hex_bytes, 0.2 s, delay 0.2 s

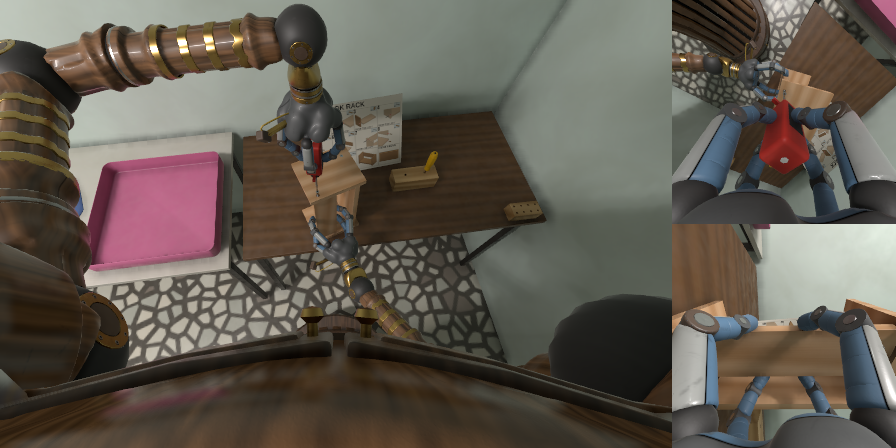R -36 909 447, -42 0 91, 65 -70 31, 99, tips 0 -62 178, 51 -13 176, -10 56 177, -57 10 177. L -54 554 443, 0 100 -1, -100 0 7, 35, tips 0 27 178, 27 -1 177, -2 -27 178, -27 1 178. Base. Camera 1077, 0 91 42, 100 0 0

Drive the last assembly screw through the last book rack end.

8008008008008008009278007F38008008008008008008008008008007FE7F680E800800800E63800800800800800800800800800800800800800800800
